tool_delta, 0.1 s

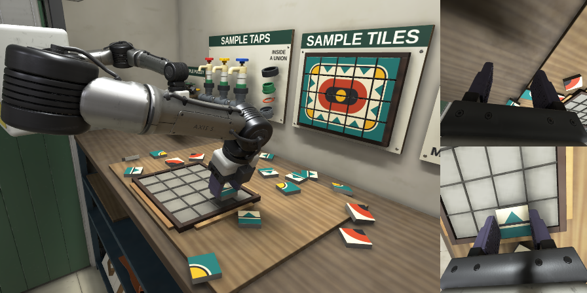R 17 286 560, -24 91 33, 81 0 59, 47. L -168 228 1057, 0 100 0, 72 0 -69, 60. Base. Camera 352, 1 32 95, 100 -2 0

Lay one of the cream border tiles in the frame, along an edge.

R499500501500500500492 L500500500 B500500500
